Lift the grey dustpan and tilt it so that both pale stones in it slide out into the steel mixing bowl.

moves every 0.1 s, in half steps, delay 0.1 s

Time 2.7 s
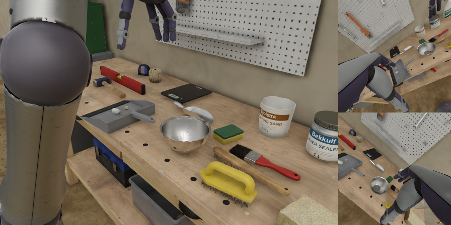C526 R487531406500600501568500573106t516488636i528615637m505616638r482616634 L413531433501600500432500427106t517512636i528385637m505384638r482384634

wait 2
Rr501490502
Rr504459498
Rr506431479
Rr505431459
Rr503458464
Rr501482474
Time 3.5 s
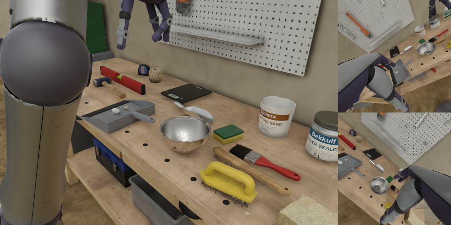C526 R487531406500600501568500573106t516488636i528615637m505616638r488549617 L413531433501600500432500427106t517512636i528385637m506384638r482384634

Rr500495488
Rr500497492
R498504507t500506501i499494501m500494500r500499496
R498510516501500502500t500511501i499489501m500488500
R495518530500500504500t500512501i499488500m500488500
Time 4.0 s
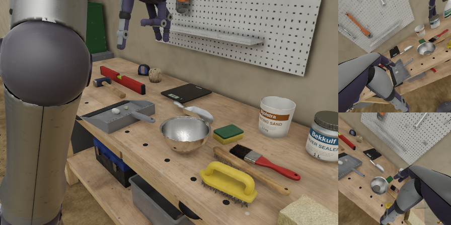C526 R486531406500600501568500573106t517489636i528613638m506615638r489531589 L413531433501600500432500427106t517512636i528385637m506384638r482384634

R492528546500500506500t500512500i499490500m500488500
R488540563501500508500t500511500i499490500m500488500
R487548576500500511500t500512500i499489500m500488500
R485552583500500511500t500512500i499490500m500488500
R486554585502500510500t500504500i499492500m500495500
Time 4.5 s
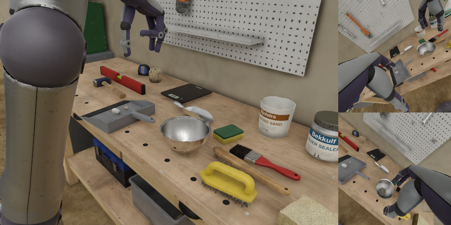C526 R484540420493600500568505573071t517508637i526595638m506595638r489531588 L413531433501600500432500427106t517512636i528385637m506384638r482384634

R485556583503500512500t500503500i500496500m500496500
R485558583501500513500t500499500i500500499m500499500
R485560581501500513500t500510499i500496499m500494499r500499497
R485560581503500512500t500501500i500499500m500499500r500500499
R486562580503500512500t500506499i500496500m500496499
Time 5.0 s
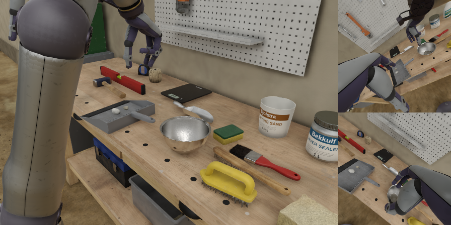C526 R479555443482598500567512573056t517515637i526588638m506587638r489531588 L413531433501600500432500427106t517512636i528385637m506384638r482384634

R486564580501500513500t500498500i500501500m500502500r500500502
R489566575501500514500r500500501
R488568573501500514500
R489572571501500514500
R488576569501500514500
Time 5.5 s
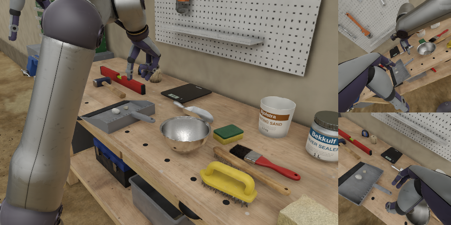C526 R476573465469595500565521573053t517517637i526587638m505587637r489530588 L413531433501600500432501427106t517512636i528385637m506384638r482384634

R491578559502500516500
R491584555502498516500
R495580543501500514500
R495574530501500513500
R498556516501500508500
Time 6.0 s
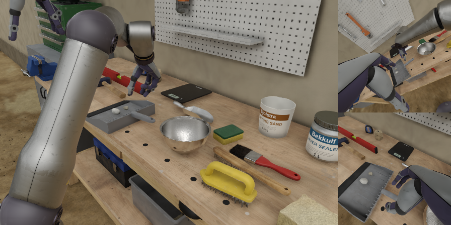C526 R473595481456590500560529574054t517517637i526587638m505587637r489530588 L413531433501600500432500427106t517512636i528385637m506384638r482384634

R500538506500500506500
R501522502
hold
hold
R500500500
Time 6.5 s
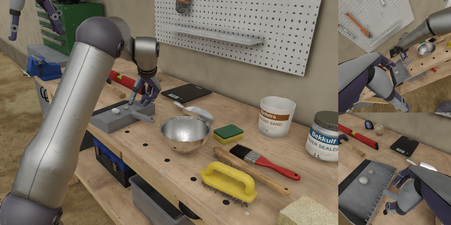C526 R472604483451587500559532574054t517517637i526587638m505587637r489530588 L413531433501600500432500427106t517512636i528385637m506384638r482384634

R500508500
R501518502501500497500
R501532504506500493500
R501544504511500489500
R501550502
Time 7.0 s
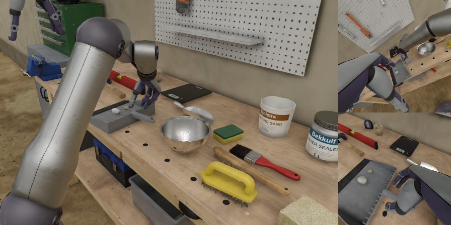C526 R472608484453588502559530575054t517517637i526587638m505587637r489530588 L413531433501600500432500427106t517512636i528385637m505384638r482384634

R498548501504500499500t500503500i500498500m500498500
R500538500t500504500i500495500m500496500
R500524500m500496500
R500510500t500504500i500499500m500499500
Rt501514498i500494500m500494499r500499496
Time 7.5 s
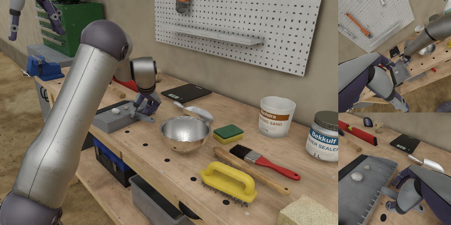C526 R473619484456590505560525576047t517520637i525583638m506584637r489530588 L413531433501600500432500427106t517512636i528385637m506384638r482384634

Rt500503500i500499500m500499500r500500499
Rt500510498i499493499m500493499r500499497
R500500500t499499501i500497500m500498501r500501502
Rt499501501i500496500m500497501
Rt500495501i500497501m500497501
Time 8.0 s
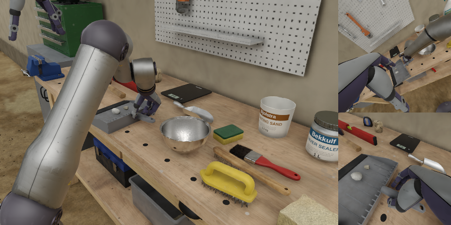C526 R472619484456590505560525576031t517530636i525577637m506578637r489530586 L413531433501600500432500427106t517512636i528385637m506384638r482384634

Ri500496500m500495500
Ri500496500m500495500r500500501
Ri500495500m500495500
Rt500499500i500496500m500495500
Ri500496500m500495500
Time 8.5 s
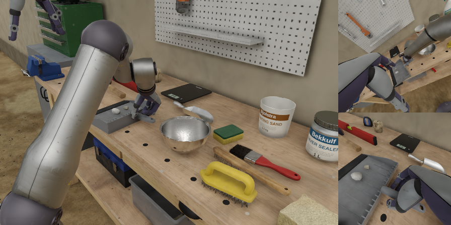C526 R473619484456590505560525576031t517525637i524572638m505572638r489531588 L413531433501600500432500427106t517512636i528385637m505384638r482384634

Ri500495500m500495500
Rm500495500
Ri500495500m500495500
Ri500495500m500494500
Ri500495500m500494500
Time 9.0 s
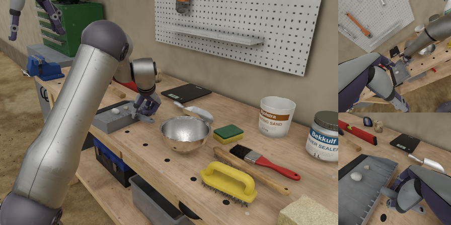C526 R473619484456590505560525576024t517524637i524566638m505565638r489531588 L413531433501600500432500427106t517512636i528385637m505384638r482384634

Ri499495500m500499500
Ri499494500
Rt501514498i500495498m500493497r500499498
Rt502529493i499489495m500486493r500498495
Rt504541485i499482490m500481489
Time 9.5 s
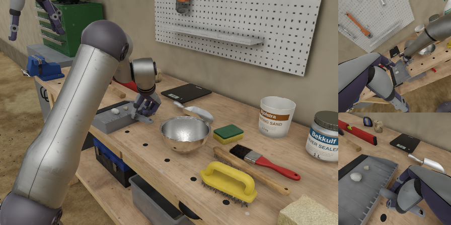C526 R473619484456590505560525576021t517523637i523560639m506561638r489531588 L413531433501600500432500427106t517512636i528385637m505384638r482384634

Rt504540485r500499495
Rt504541485i498479491m500479489r500499495
Rr500499495
Rm500479488r500499495
Rt504541484r500499495
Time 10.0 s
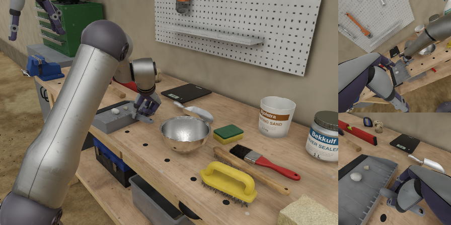C526 R473619484456590506560525576017t517526637i523560638m506560638r489528580 L413531433501600500432500427106t517512636i528385637m505384638r482384634

Rr500499495
R500500500r500500495
R500494500
R500486500r500501497
R500474500501500502500
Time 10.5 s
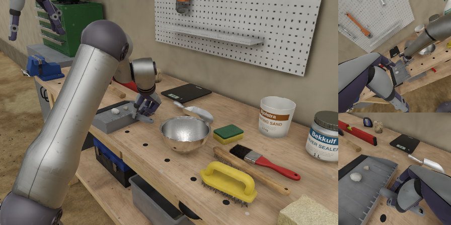C526 R473619484456590506560524576017t517526637i523560638m506560638r489528573 L413531433501600500432500427106t517512636i528385637m506384638r482384634

R500466500502500506500
R501466497507500512500
R503472497513500516500
R505470496515500518500
R504470499515500518500
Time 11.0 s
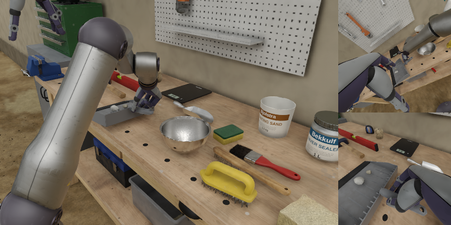C526 R473611484450586511559524577016t518527637i523560638m505559638r489528571 L413531433501600500432500427106t517512636i528385637m506384638r482384634

R502476499509500512500
R500480500505500507500t500541484m500481489
R498488501
hold
R500498500
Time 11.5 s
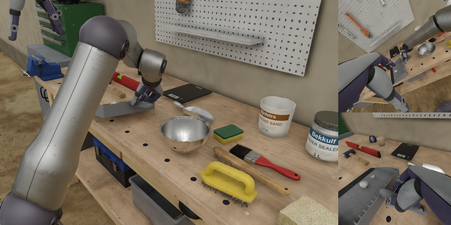C526 R473605484443581517557523579016t520526637i523560638m506557637r489528571 L413531433501600500432500427106t517512636i528385637m505384638r482384634

R500498500501500504500
hold
Rt498541484m500483490
R499498498503500501500
R501488497
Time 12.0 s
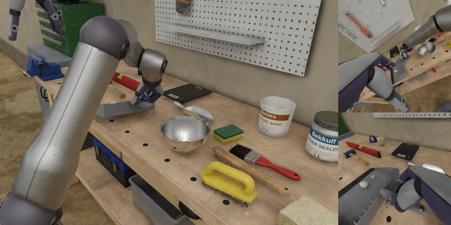C526 R473605484443580517556523579016t520526637i523560638m505557637r489528571 L413531433501600500432500427106t517512636i528385637m506384638r482384634

R503476497
R507462491t497541484
R514450482503500501500
R529442463504502500500
R542442447507502502500
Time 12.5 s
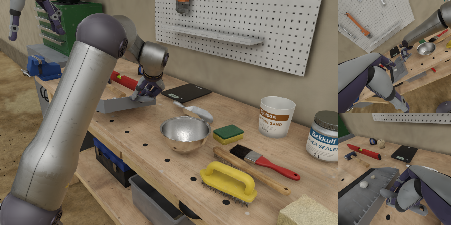C526 R475598482443580518557522579016t519526637i523560638m506557637r489528570 L413531433501600500432500427106t517512636i528385637m505384638r482384634

R549448434509502501500
R553456428508502499500
R559470421510502498500t496541484m500484491
R561488420510500498500
R562500418510502498500
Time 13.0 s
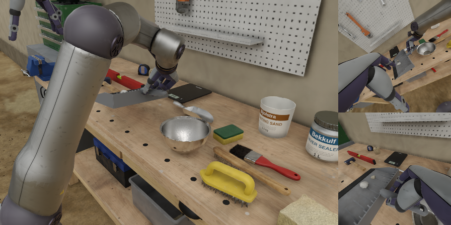C526 R488586464446580525559516579016t519526637i523559638m506557637r489528570 L413531433501600500432500427106t517512636i528385637m506384638r482384634

R562506418510502498500
R562506418508502499500
R562506418506502498500
R563504420504502499500
R567500420504502500500
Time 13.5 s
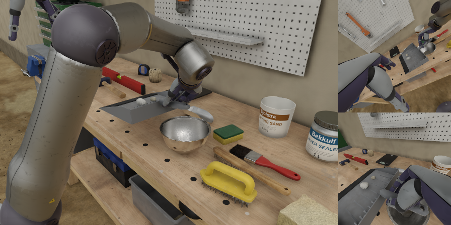C526 R505587441449580531561508579016t518526637i523559638m505557637r489528571 L413531433501600500432500427106t517512636i528385637m505384638r482384634

R566498421503502501500
R566500421501504502500
R566500421t496541484i498481491
R567502420501502502500
R566502421501502502500
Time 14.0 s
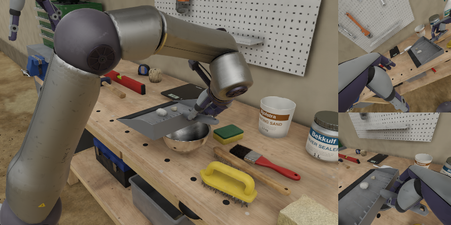C526 R523587419451580534563506577016t518526637i523559638m505557637r489528571 L413531433501600500432500427106t517512636i528385637m506384638r482384634

R566502421501504502500
R567502420501504504500
R567502420
R564502423501504502500
R558502430
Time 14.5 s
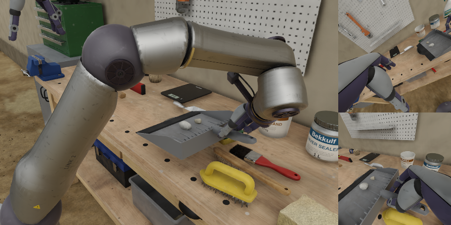C526 R541588397451580535565507576016t516526637i523559638m505557638r489528571 L413531433501600500432500427106t517512636i528385637m506384638r482384634

R549500440503502501500
R539502452
R526500466
R517500478501502502500
R509498490
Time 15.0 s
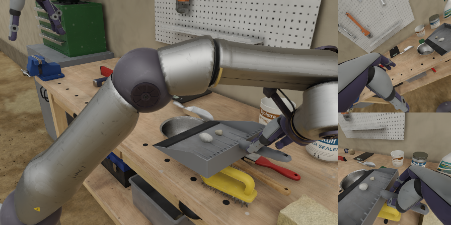C526 R553589382452580536567507574016t516526637i523559638m505557638r489528571 L413531433501600500432500427106t517512636i528385637m506384638r482384634

hold
hold
R500498500
R500496500
R498488507499500498500
R496476517494500496500
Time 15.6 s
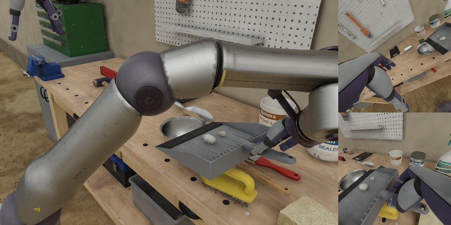C526 R555588381453581536567507574016t516526637i523559638m505557638r489528571 L413531433501600500432500427106t517512636i528385637m506384638r482384634

R491458527487500490500
R486444536482500486500
R482438537478500483500
R481442533478500483500
R479448528481500484500
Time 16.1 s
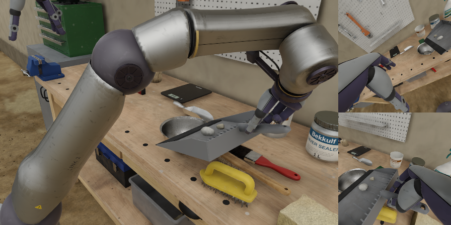C526 R552576388464591521568510572016t515526637i523559638m505557638r489528571 L413531433501600500432500427106t517512636i528385637m505384638r482384634

R480456525484500487500
R480460525485500489500t500542483m500484491
R483466522487500490500
R485474517491500493500
R491484510496500495500
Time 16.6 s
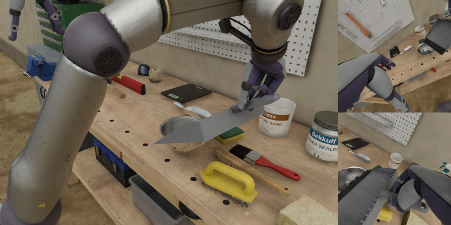C526 R547565394476597507570513570016t514526637i523559638m506558638r489528571 L413531433501600500432500427106t517512636i528385637m505384638r482384634

R496492506497500499500
hold
R499498503t503541484r500500499
hold
R500500500500500500500
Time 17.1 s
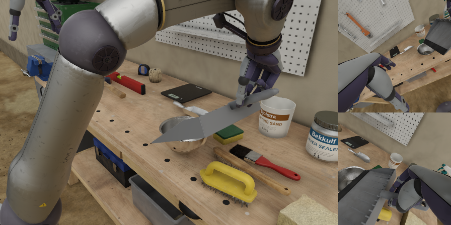C526 R547564395477597504570513570016t514526637i523559638m506559639r489528571 L413531433501600500432500427106t517512636i528385637m505384638r482384634

hold
R500498500
R498498501
R492502507503500503500t504541483m500482489
R486504518504500505500
R473504534506500509500
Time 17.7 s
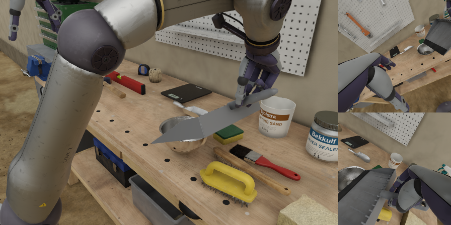C526 R546564396477597505570513570016t514526637i523559638m506559639r489528571 L413531433501600500432500427106t517512636i528385637m505384638r482384634

R459502548508500510500
R447500562509500512500
R439500573509500512500
R434506579509500512500t505541484
R436512577509500512500
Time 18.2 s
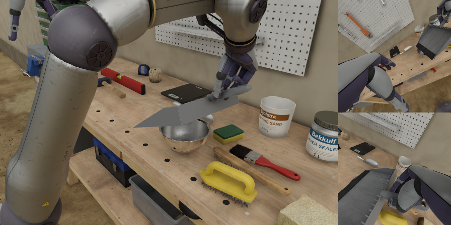C526 R534565411469595510569515571016t514527637i523559638m505559638r489528571 L413531433501600500432500427106t517512636i528385637m506384638r482384634

R434520578507500512500
R436526577504500511500
R434530578504500509500
R437530574506500509500
R436532577506500509500
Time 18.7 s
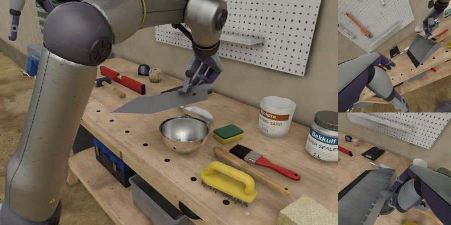C526 R516571432461591514568518571016t515527637i523559638m505559638r489528570 L413531433501600500432500427106t517512636i528385637m505384638r482384634

R437532576504500509500
R436534577504500509500
R437536574503502507500
R437536574503502507500
R437536574503500507500
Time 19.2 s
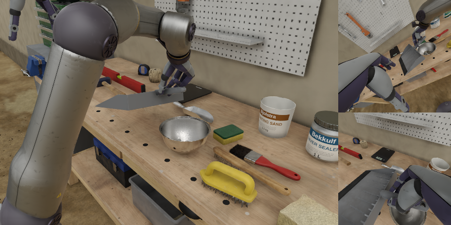C526 R498581453455588516567521572016t515527637i523559638m505559638r489528570 L413531433501600500432500427106t517512636i528385637m505384638r482384634

R437542576
R439544573502500506500
R440548571t505541484
R442554566501500504500
R451564556
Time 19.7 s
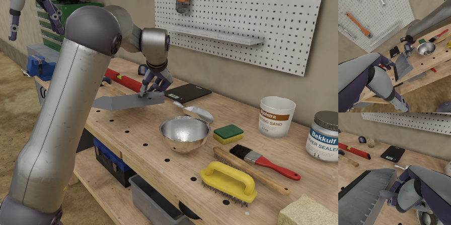C526 R481592474452586517566523572016t515527637i523559638m505559638r489528570 L413531433501600500432500427106t517512636i528385637m505384638r482384634

R462570545
R478570526501500502500
R492566507
R501554497
R501546497t507541484i499482492m500480489
